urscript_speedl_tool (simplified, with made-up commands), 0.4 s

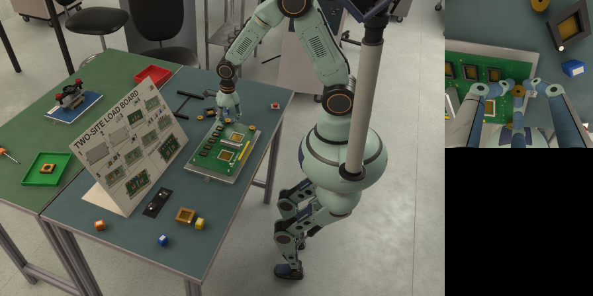R 26 938 1172, 0 100 0, 70 0 71, 18, tips 0 -16 145, 13 8 146, -18 8 145. Base. Camera 987, 0 68 73, 100 -1 0

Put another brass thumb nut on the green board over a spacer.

speedl(in_tool([0.000, 0.000, 0.000, 0.00, 0.00, 1.47]), a=5)
rq_move(218)
set_thumb([0.000, -0.058, 0.029])
set_index([0.070, 0.035, 0.045])
set_middle([-0.069, 0.045, 0.043])
set_base([0.000, 0.000, 0.000])
